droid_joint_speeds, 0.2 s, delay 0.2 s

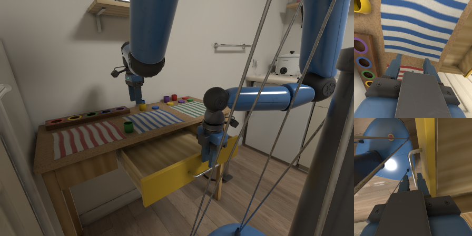R joints -61 -17 109 -2 -90 -28, 210 3 728, 5 1 -100, 100 -1 5, 24. L joints -13 37 66 0 -103 -77, 629 85 877, 0 0 -100, -100 0 0, 60. Torso joints 672. Base. Camera -130 374 1078, 77 -54 -36, -58 -82 -2

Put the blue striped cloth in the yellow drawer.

[0.51, 0.12, 0.33, 0.09, -0.53, -0.50, 0.68, 0.01, -0.01, -0.05, 0.00, 0.06, -0.01, 0.39, 0.000, 0.000, 0.000, 0.00]
